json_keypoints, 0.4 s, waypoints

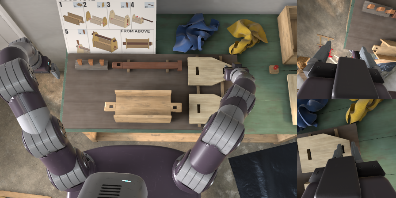R 538 -409 864, 57 0 -82, 0 -100 0, 30. L 431 362 1049, 0 0 -100, 0 -100 0, 94. Base. Camera -7 -58 2192, 29 1 -96, 1 -100 -1
{"right": {"points": [469.1, -409.4, 962.5, 537.7, -384.2, 864.0, 537.9, -434.1, 864.1]}, "left": {"points": [431.5, 362.0, 1169.1, 431.3, 304.9, 1049.2, 431.3, 418.9, 1049.1]}, "base": [0.0, 0.0, 0.000]}

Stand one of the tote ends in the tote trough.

{"right": {"points": [468.6, -409.4, 946.9, 537.4, -384.3, 848.6, 537.6, -434.2, 848.6]}, "left": {"points": [431.5, 361.9, 1169.1, 431.4, 304.7, 1049.2, 431.4, 418.7, 1049.1]}, "base": [0.2, 0.1, 0.000]}
